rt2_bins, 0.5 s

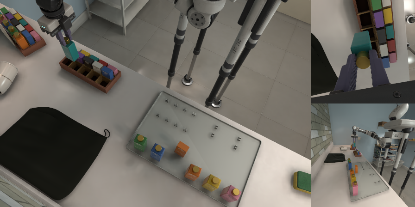R 693 -273 239, -1 0 -100, -98 -19 1, 21. Base. Camera 940 338 901, -37 -28 -89, -67 74 5

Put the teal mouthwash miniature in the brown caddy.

0 127 75 95 129 128 130 254 128 128 128
